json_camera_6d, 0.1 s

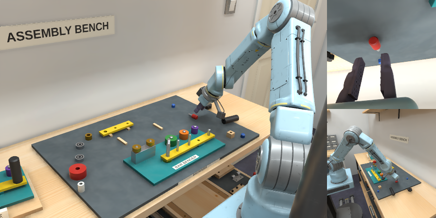R 138 3 1264, -42 60 68, -67 30 -68, 28. Base. Camera 622, 5 -89 -44
{"arm": {"position": [0.138, 0.003, 1.264], "rotation": [0.612, 0.740, -0.280, -0.673, 0.300, -0.676], "gripper": 0.028}, "base": [0.000, 0.000, 0.000]}

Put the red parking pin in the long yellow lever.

{"arm": {"position": [0.131, 0.020, 1.278], "rotation": [0.608, 0.740, -0.287, -0.672, 0.288, -0.682], "gripper": 0.028}, "base": [0.000, 0.000, 0.001]}
